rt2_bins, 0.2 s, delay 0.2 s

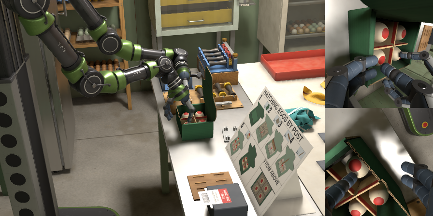R 543 70 73, 1 0 -100, -92 38 -1, 69, tips 0 -43 145, 12 43 146, -12 43 147. L 576 170 98, 10 -66 -74, 10 -74 67, 4, tips 0 11 145, 12 -10 147, -12 -10 146. Base. Camera 540 -1610 1051, -3 87 -48, 100 2 -4

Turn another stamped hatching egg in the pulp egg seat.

0 128 128 132 128 128 128 120 128 128 128 128 128 128 128 128 128 128 128 128 128 128 128 234 128 128 128 128 128 128 128 128 128 128 128 128
